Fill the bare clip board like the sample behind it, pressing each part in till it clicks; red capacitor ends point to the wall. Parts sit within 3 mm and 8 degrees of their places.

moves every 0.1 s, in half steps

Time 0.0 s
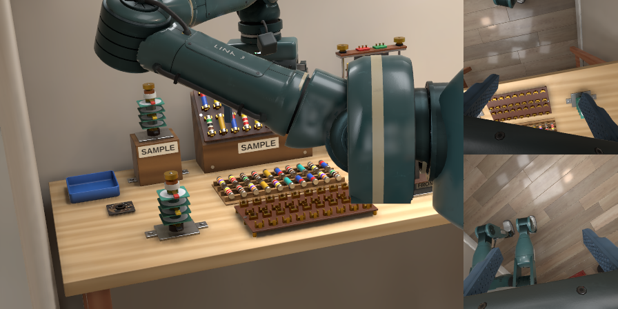C520 R671593513500600501599500486110e714537451 L504595551500600500401500514110e464544487

hold
B504502495
B514506483
B528511466
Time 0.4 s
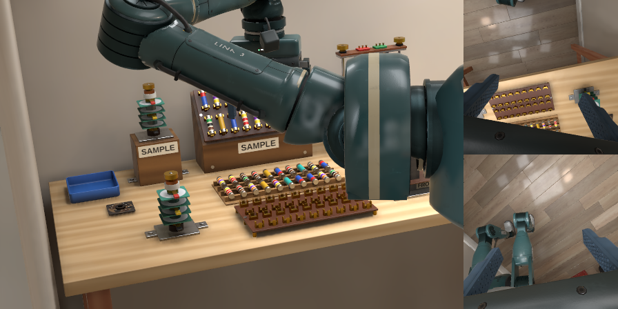C520 R672593513500600501598500482110e713537450 L507595557500600501401500517110e464544492

B542515451
B552517439
B557519433
B556519433
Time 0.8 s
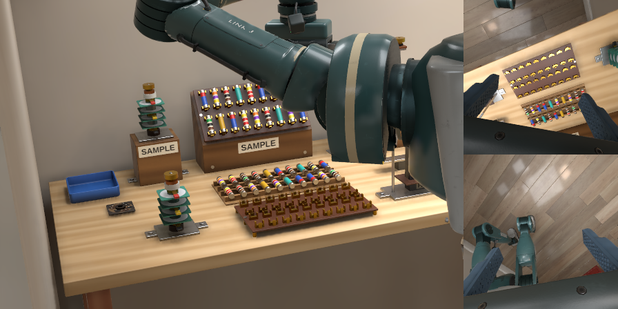C520 R678593520500600501595500467110e708537451 L522596589500600500405500532110e470543534

B552518438
B544516446
B533512459
B520507476
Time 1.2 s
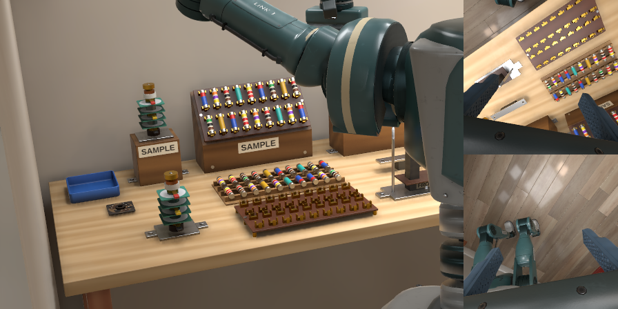C520 R686593525500600500588500452110e704537451 L543596620500600500412500548110e482543572

hold
hold
hold
hold
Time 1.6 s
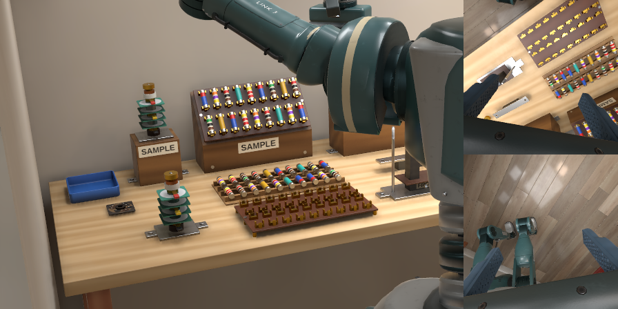C520 R686593524500600501587500451110e704537451 L544595620500600501412500548110e483543575

hold
hold
hold
L491506507500496500460
